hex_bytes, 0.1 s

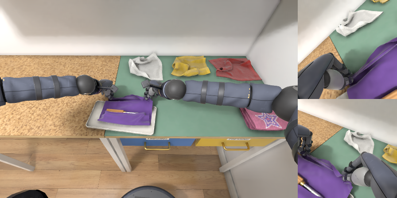R -9 537 432, -41 91 0, -8 -3 100, 0, tips 14 44 125, 22 54 127, 4 53 127, -13 47 122, -27 49 109. L -195 574 466, 3 100 1, -16 2 -99, 0, tips 15 -40 125, 21 -52 126, 4 -50 126, -13 -49 122, -28 -51 109. Base. Head 5 52. Camera 1401, 0 79 62, 100 0 0

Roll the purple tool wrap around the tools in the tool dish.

800800800800800800FFF800800800800800800800800800800800800800800800800800800800800800D4B8048497FF7FB79480B8047C87FD80D7FE7FF8127E97F7800800800800800
